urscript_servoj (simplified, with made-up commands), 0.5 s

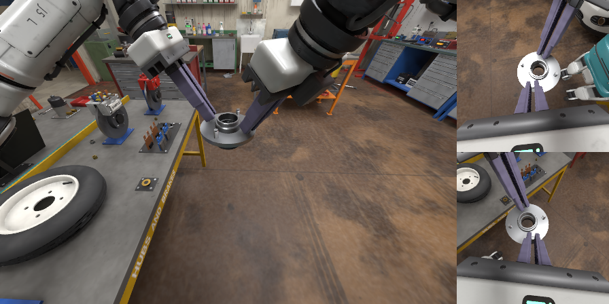R joints 115 36 -77 116 -82 85 48, 425 -44 1191, 40 30 -87, 59 -81 0, 9. L joints 95 28 -60 83 -71 98 -31, 475 45 1190, -4 -50 -86, -100 7 0, 9. Torso joints 392. Base. Head 0 43. Camera 153 0 1366, 73 0 -68, 0 -100 0
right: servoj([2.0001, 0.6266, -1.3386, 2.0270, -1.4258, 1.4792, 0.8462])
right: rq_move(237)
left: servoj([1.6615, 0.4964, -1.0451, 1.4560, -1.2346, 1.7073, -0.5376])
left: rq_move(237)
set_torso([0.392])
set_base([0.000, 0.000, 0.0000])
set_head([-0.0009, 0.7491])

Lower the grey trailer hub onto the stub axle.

right: servoj([2.0042, 0.6263, -1.3366, 2.0266, -1.4230, 1.4843, 0.8487])
right: rq_move(255)
left: servoj([1.6648, 0.4972, -1.0437, 1.4544, -1.2334, 1.7104, -0.5367])
left: rq_move(255)
set_base([-0.090, 0.000, 0.0000])
